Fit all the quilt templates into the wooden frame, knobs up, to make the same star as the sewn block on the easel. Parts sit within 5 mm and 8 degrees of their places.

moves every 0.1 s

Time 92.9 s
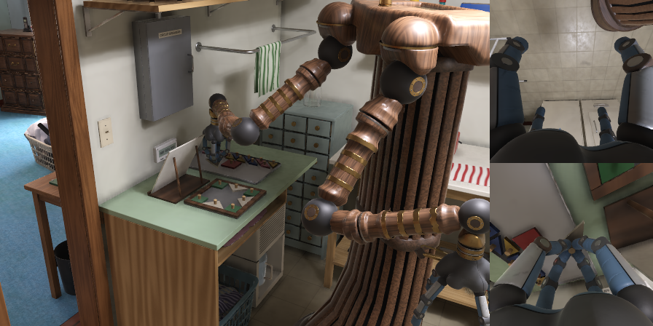C524 R470720780495600506402494516009t500486678i515500678m501515678r487500679e504650677 L637706493500600500477500597195t500610679i610500679m500390679r390500679e558670551

R537502449499529498500e516491445
R527502444499529498500e515483444
R511502440499530499500e512475445
R497502438498531499500e509469449
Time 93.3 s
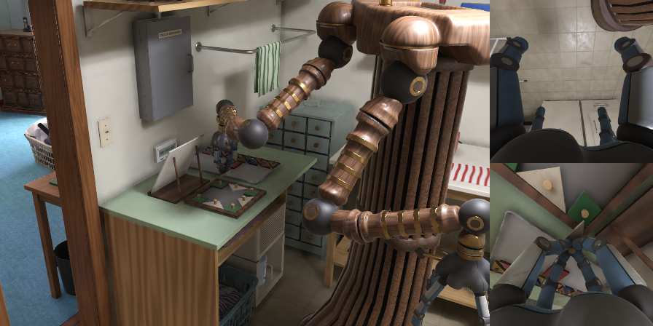C524 R480721753498600507422494562009t500486678i515500678m501515678r487500679e511644652 L637706493500600500477500597195t500610679i610500679m500390679r390500679e558670551

R484501439498532499500e505464456
R476501443499532499500e502462463
R471502449499531499500
R472503458499528499500
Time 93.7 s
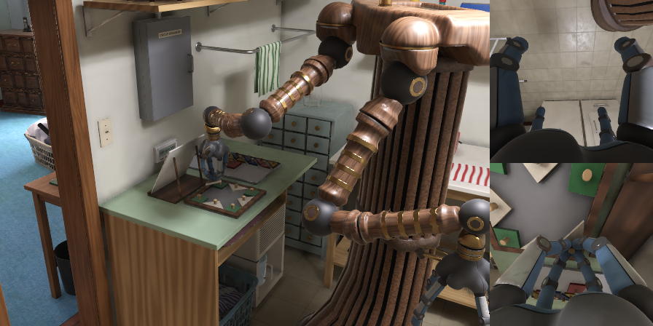C524 R470721729502600506459495591009t500486678i515500678m501515678r487500679e513628636 L637706493500600500477500597195t500610679i610500679m500390679r390500679e558670551

R480504473500519499500t500507496r511499493
R490505486500510500500
R497504495499504501500
hold
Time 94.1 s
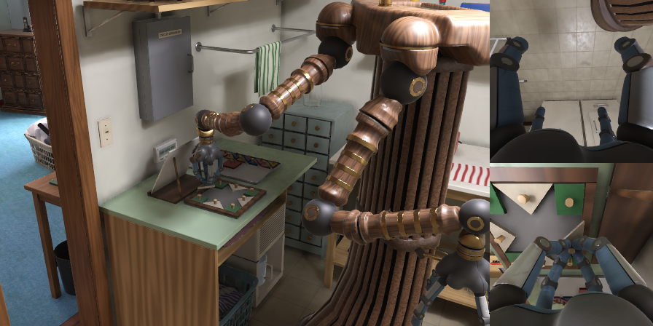C524 R465722723503600506472495596009t500486678i515500678m500515678r487499678e513624633 L637706493500600500477500597195t500610679i610500679m500390679r390500679e558670551

hold
R501501501500500500500
hold
R501503500
R501508500
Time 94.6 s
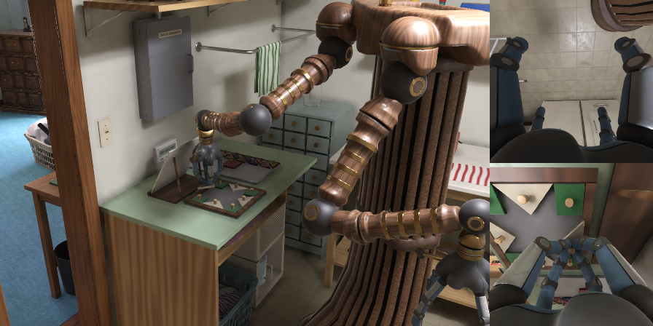C524 R465722723503600506472495596009t500486678i515500678m500515678r487499678e513624633 L637706493500600500477500597195t500610679i610500679m500390679r390500679e558670551

R501513500
R501515501500499500500
R501514501
R500510500
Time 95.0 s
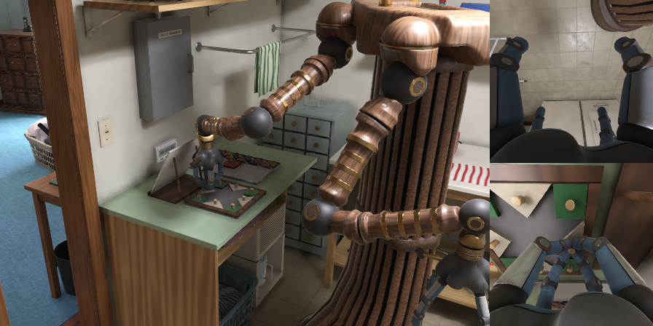C524 R465728723503600506471496596009t500486678i515500678m500515678r487499678e514627634 L637706493500600500477500597195t500610679i610500679m500390679r390500679e558670551

R501507501
R501506501e498499502
R501505501
R500504501
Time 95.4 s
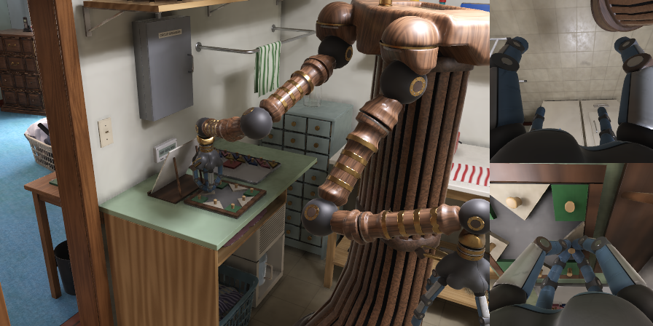C524 R465731723503600506471496596009t500486678i515500678m500515678r487499678e514628635 L637706493500600500477500597195t500610679i610500679m500390679r390500679e558670551

R500503502
R501502501
hold
hold
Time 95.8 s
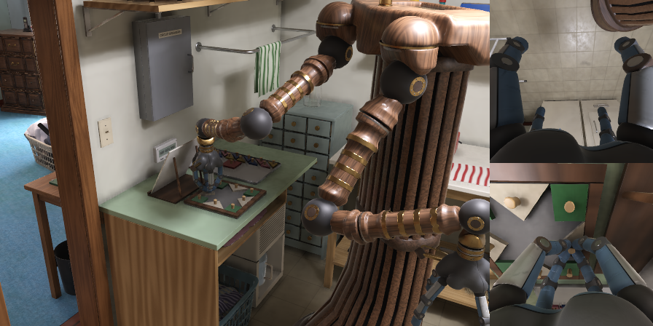C524 R465731723503600505471496596009t500486678i515500678m500515678r486499678e514628635 L637706493500600500477500597195t500610679i610500679m500390679r390500679e558670551

R501500501t500505497i492500496m500492496r508500496
Rt500502499i497500499m500497499r503500499
R500499501t500499500i501500500m500501500r499500500
Rt500499500i501500500m500501500r499500500
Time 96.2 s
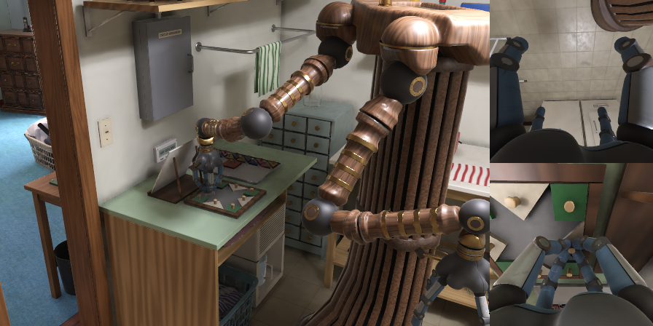C524 R465731723503600506471495596012t500485679i516500679m500516679r485499679e514628635 L637706493500600500477500597195t500610679i610500679m500390679r390500679e558670551

Rt500498499i502500499m500502499r498500499
R501500501t500498499i502500499m500502499r498500499
Rt500494500i506500500m500506500r493500500
R501499501t500492501i508500501m500507501r491500501
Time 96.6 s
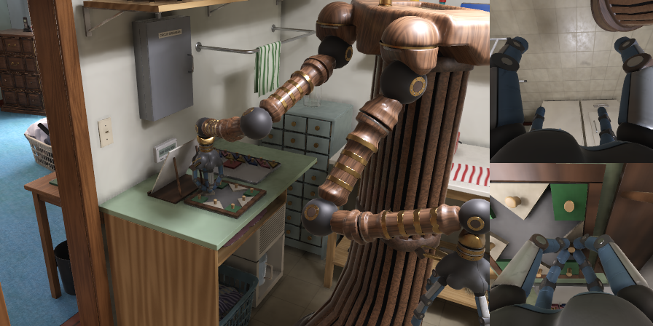C524 R465731723503600506471495596020t500480678i520500678m500520678r481499678e514628635 L637706493500600500477500597195t500610679i610500679m500390679r390500679e558670551

R501495501i506500501m500506501
R501490501
R503485505500501500500
R508484511r500501500
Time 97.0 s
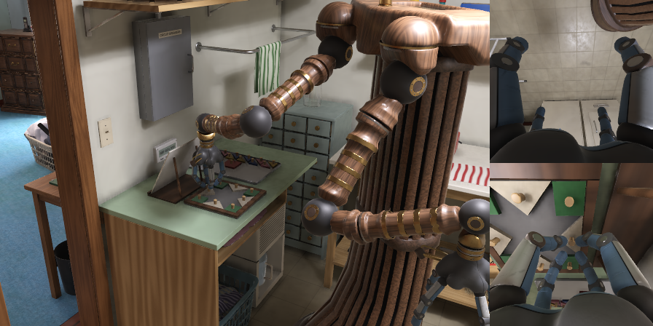C524 R466726724503600506472495596029t500475679i525500679m500524679r475499679e513626634 L637706493500600500477500597195t500610679i610500679m500390679r390500679e558670551

R516490526499503500500
R525497542499506501500
R531501553499507501500e480508530
R533501557499507501500e477509537
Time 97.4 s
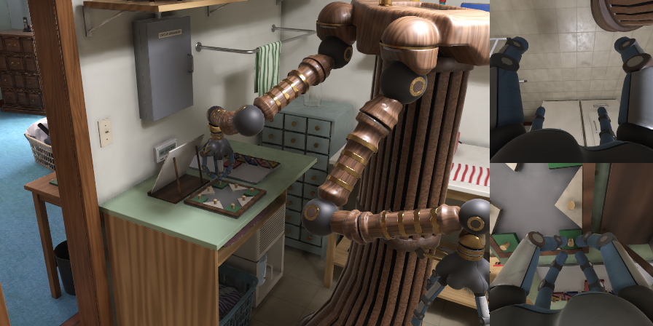C524 R475723740502600504479496598030t500475679i525500679m500525679r475500679e507628642 L637706493500600500477500597195t500610679i610500679m500390679r390500679e558670551

R534501558499507500500e478511542
R533501558499507500500
R533501558499507501500
R534501559499507501500
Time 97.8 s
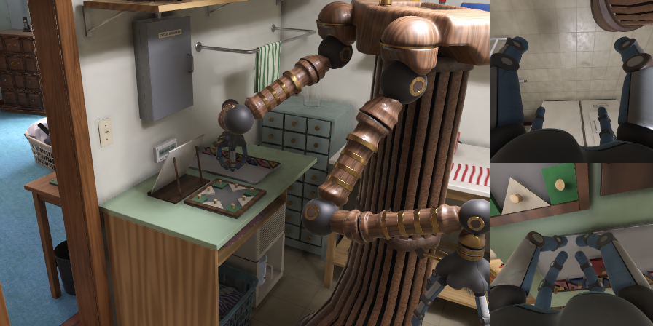C524 R492724768502600502491498600030t500475679i525500679m500525679r475500679e499633662 L637706493500600500477500597195t500610679i610500679m500390679r390500679e558670551

R533501558499507501500e485510555
R532501558500507501500e487508557
R533501558500508501500e491508558
R533501557500507501500e495508559
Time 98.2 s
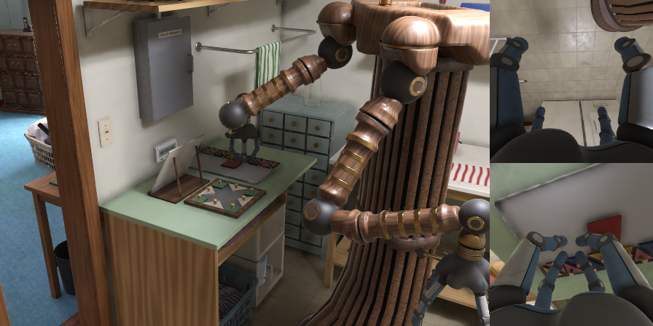C524 R506724793501600500502500600030t500475679i525500679m500525679r475500679e493638688 L637706493500600500477500597195t500610679i610500679m500390679r390500679e558670551

R529504550500506501500
R523506540500505500500
R514507523501503500500
R506506509
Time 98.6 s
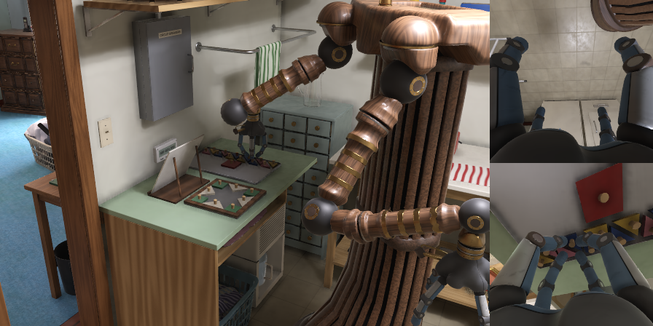C524 R514726808500600499508501600030t500475679i525500679m500525679r475500679e494640707 L637706494500600500477500597195t500610679i610500679m500390679r390500679e558670551

R502504502
hold
hold
R500501500
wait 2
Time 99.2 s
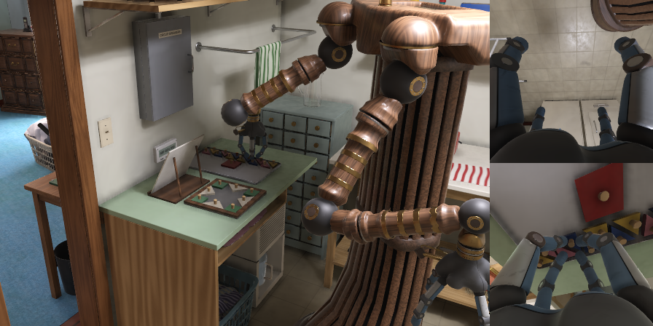C524 R514727808500600500508500600030t500475679i525500679m500525679r475500679e494641707 L637706494500600500477500597195t500610679i610500679m500390679r390500679e558670551

R501508500t500503500i498500500m500497500r503500500
R501515500t500505500i495500500m500495500r506500500
R501515500t500505500m500495500
R502510501t500505500i495500500m500495500r506500500
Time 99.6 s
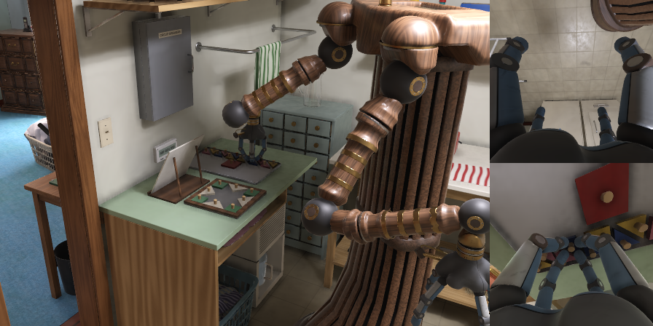C524 R514731808500600500508500600023t500479679i522500679m500522679r479500679e495643708 L637706493500600500477500597195t500610679i610500679m500390679r390500679e558670551

R501505501t500505500i495500500m500495500r506500500
R501502500t500505500i495500500m500495500r506500500
Rt500505500i495500500m500494500r507500499
Rt500503500i494500500m500497500r507500499
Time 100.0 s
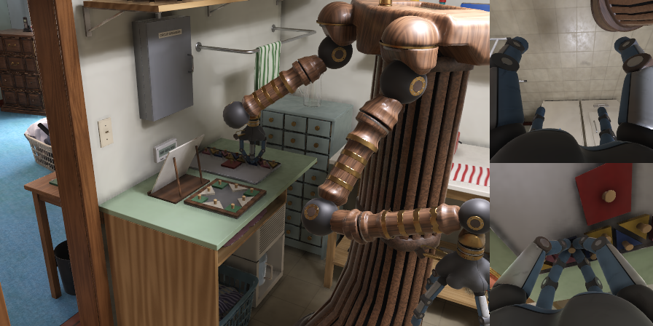C524 R514732808500600500508500600012t500485679i517500680m500516680r485500680e496644708 L637706493500600500477500597195t500610679i610500679m500390679r390500679e558670551

Rt500502498i495500497m500495497r505500497
R500500500t500505496i491500494m500491494r509500494
R501493500t500508494i487500491m500487491r513500491e495493502
R501484499t500508496i488500493m500488493r512500493e493490500
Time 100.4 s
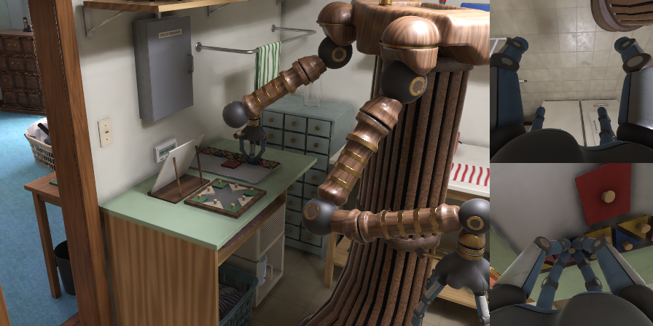C524 R514731808500600500508500600009t500486678i515500679m500515679r487500679e495642708 L637706494500600500477500597195t500610679i610500679m500390679r390500679e558670551

R500477495500498500500
R499475488500494500500i489500494
R496483471499485500500
R494495454499476500500
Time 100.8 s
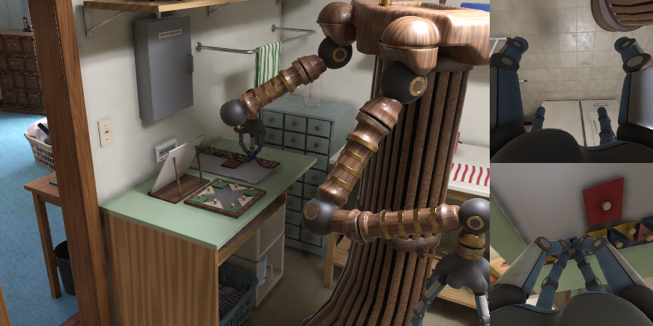C524 R513722804500600501501499600009t500486678i515500678m500515678r487500679e494641700 L637706494500600500477500597195t500610679i610500679m500390679r390500679e558670551

R493500444500470500500e512507440
R492501440500468500500e513501437
R492501439499468499500e520503438
R492502441499468499500e527506439
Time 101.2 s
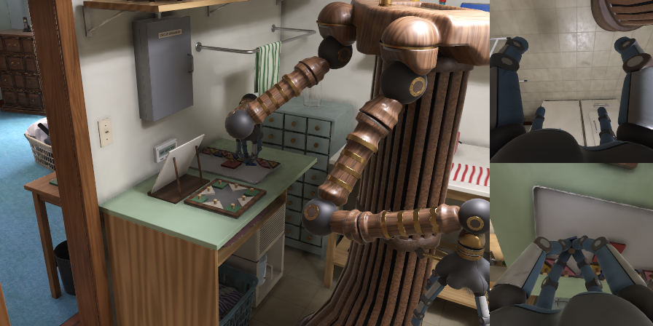C524 R509721776500600501452499588009t500486678i515500678m500515678r487500679e501643673 L637706493500600500477500597195t500610679i610500679m500390679r390500679e558670551

R492502441499468500500
R492502441499469500500
R492501441499469499500
R492501442499469499500e541500450
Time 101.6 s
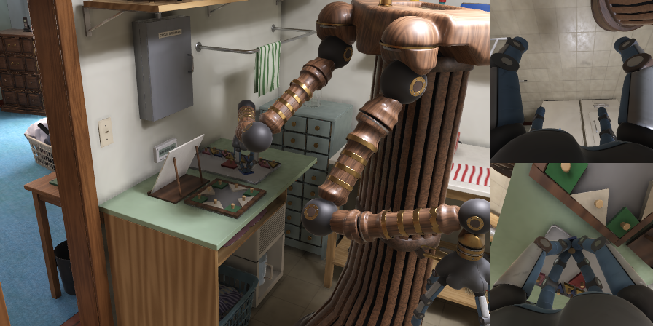C524 R505721754500600501420499560009t500486678i515500678m500515678r487500679e517646647 L637706493500600500477500597195t500610679i610500679m500390679r390500679e558670551

R492502443499469500500e542498455
R491503445499470500500e543499460
R494504454499475500500e538499470
R496505471499485500500
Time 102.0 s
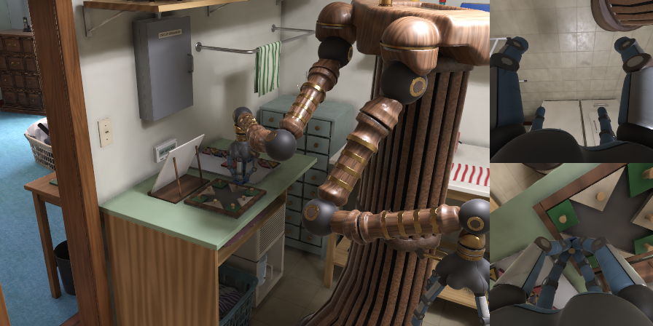C524 R501722727500600501401499515009t500486678i515500678m500515678r487500679e536645629 L637706493500600500477500597195t500610679i610500679m500390679r390500679e558670551

R498505487499493500500
R499504496
R500502500499499500500
hold
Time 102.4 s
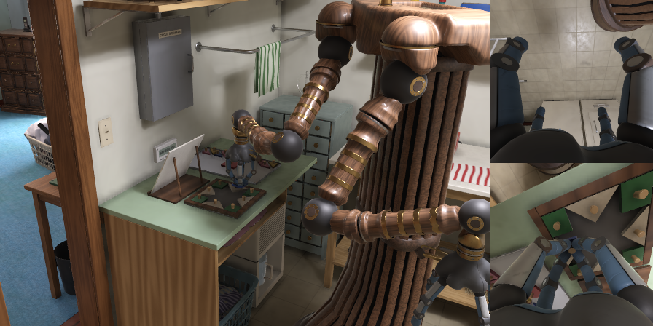C524 R500723723500600501400500508009t500486678i515500678m500515678r487500679e539645627 L637706493500600500477500597195t500610679i610500679m500390679r390500679e558670551

R501501501499500500500
hold
hold
hold
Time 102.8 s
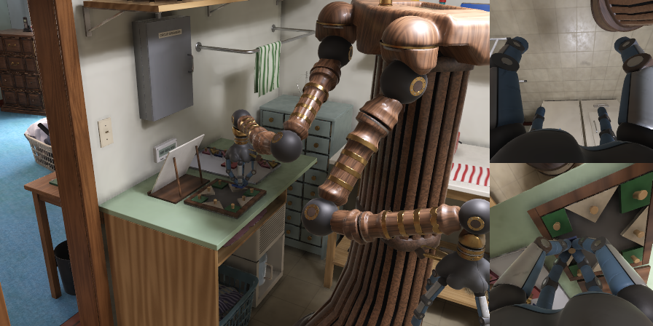C524 R500723723500600500400500508009t500486678i515500678m500515678r487500679e539646627 L637706493500600500477500597195t500610679i610500679m500390679r390500679e558670551

hold
R501501502
hold
hold
R501506502
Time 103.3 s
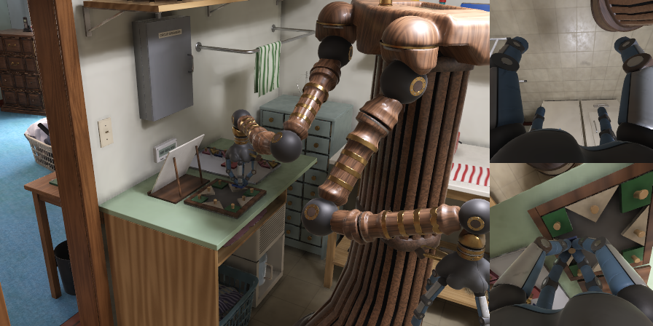C524 R500723723500600500400500508009t500486678i515500678m500515678r487500679e539646627 L637706493500600500477500597195t500610679i610500679m500390679r390500679e558670551

R502511502500499500500
R502513502
R501513501500499500500
R501511501
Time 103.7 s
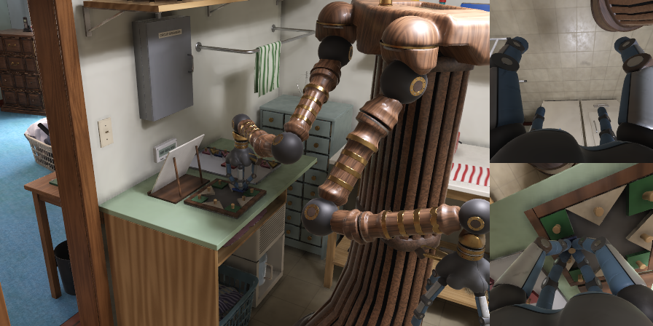C524 R501728723500600500400500506009t500486678i515500678m500515678r487500679e540648628 L637706493500600500477500597195t500610679i610500679m500390679r390500679e558670551

R502508501
R502507502
R503506502
R504505502t500508495m500489494r511499494
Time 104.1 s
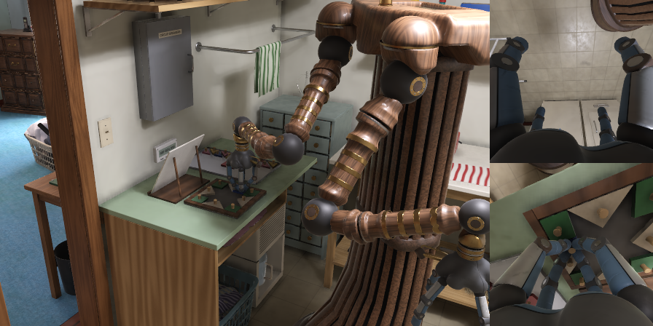C524 R501731724500600500400500506009t500486678i515500678m500515678r487500679e541649629 L637706493500600500477500597195t500610679i610500679m500390679r390500679e558670551

R503504502
R502502502
hold
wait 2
R501501501t500504498i494500497m500495497r505500497
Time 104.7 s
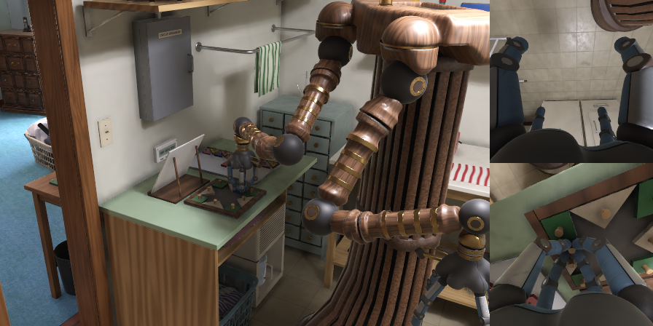C524 R502732724500600500400500506009t500486678i515500678m500515678r487500679e541649629 L637706493500600500477500597195t500610679i610500679m500390679r390500679e558670551

R501500501t500501500i499500500m500499500r501500500
Rt500499500i501500500m500501500r499500500
R501500501t500498500i502500500m500501500r499500500
R501500501t500498499i502500499m500502499r498500499
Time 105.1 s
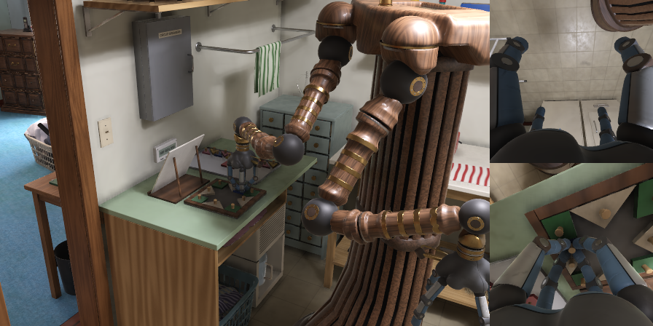C524 R502731724500600500400500506012t500484679i517500679m500516679r485500679e541649629 L637706493500600500477500597195t500610679i610500679m500390679r390500679e558670551

Rt500497499i503500499m500503499r497500499
R500500501t500492500i509500500m500509500r490500500
R500499501i507500501
R501495500t500495501m500505501
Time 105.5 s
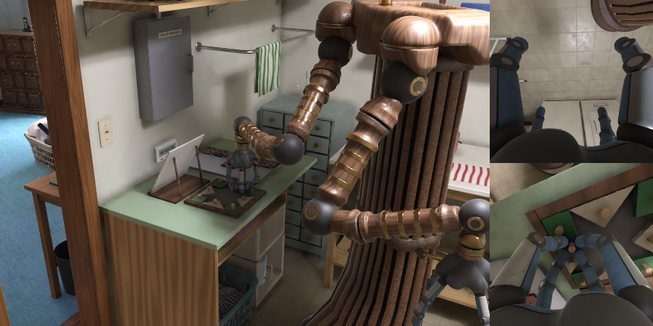C524 R502731724500600500400500506026t500477678i524500678m500523678r478500678e541649629 L637706493500600500477500597195t500610679i610500679m500390679r390500679e558670551

R501490501
R502485505500502500500
R504484513500505500500t500499500
R508490528500510500500
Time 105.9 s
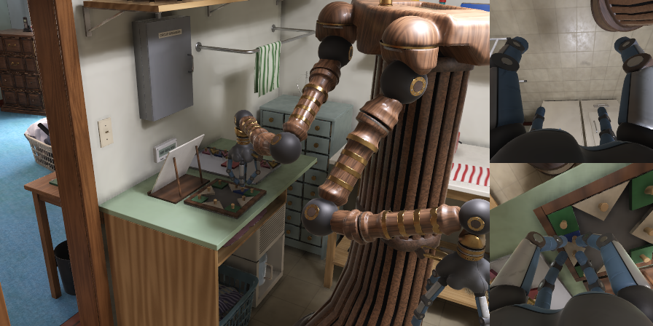C524 R503724728500600500401500512030t500475679i525500679m500525679r475500679e538648629 L637706493500600500477500597195t500610679i610500679m500390679r390500679e558670551

R511497543500515500500e468505528
R514501553500519500500e461506539
R515502558500522500500
R516501560500523500500
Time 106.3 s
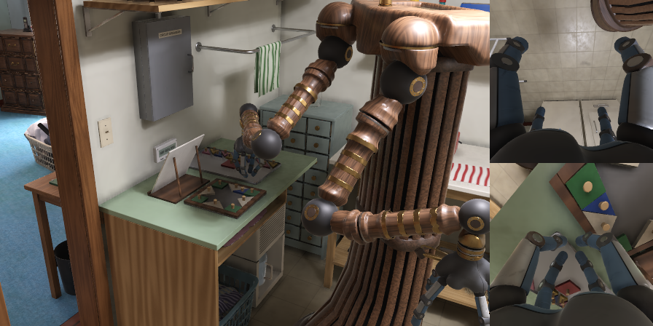C524 R509724751500600500409500541030t500475679i525500679m500525679r475500679e523651646 L637706493500600500477500597195t500610679i610500679m500390679r390500679e558670551

R517501560500522500500
R517501559501522501500
R516501559501522501500e472501556
R516500559501522500500e474498558
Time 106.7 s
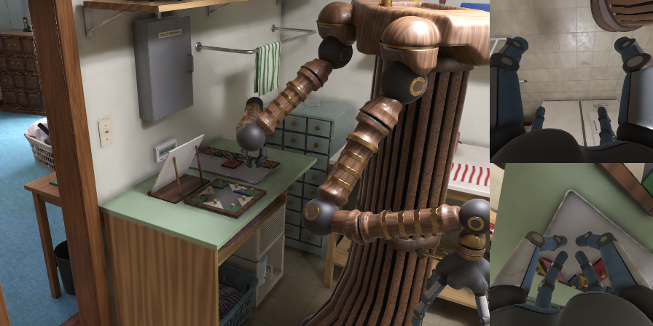C524 R515724774500600499425500566030t500475679i525500679m500525679r475500679e510653671 L637706493500600500477500597195t500610679i610500679m500390679r390500679e558670551

R516501559501522500500e479497560
R516501559501522500500e483496560
R515501557501522500500e486494559
R513503550501519501500e490493551
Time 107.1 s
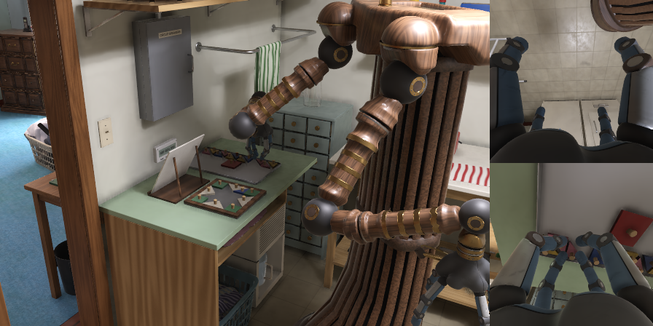C524 R523724802500600499454501589030t500475679i525500679m500525679r475500679e502652699 L637706494500600500477500597195t500610679i610500679m500390679r390500679e558670551

R510506540502515501500e495494540
R506507525502509500500
R502507510501504500500
R500504502
